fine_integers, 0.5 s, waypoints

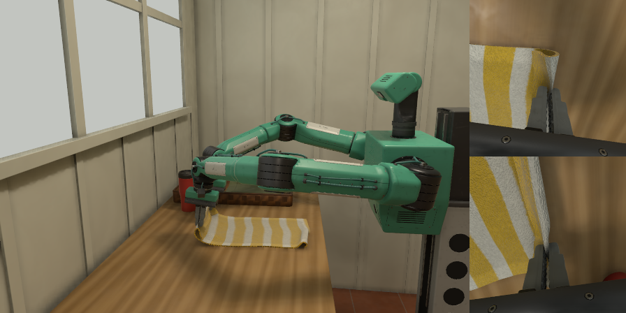R 750 -65 73, 12 0 -99, 99 1 12, 5. L 746 99 72, 13 0 -99, 99 0 13, 4. Base. Camera 400 1331 585, 17 -96 -21, -99 -17 -1
74959,-6501,7304,21457,21707,1390,478,74587,9866,7198,21529,21524,1372,399,0,0,0

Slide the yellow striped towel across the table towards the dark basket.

77392,-6492,5104,21467,21536,1573,0,77020,9875,5198,21445,21431,1591,0,-1,1,-1
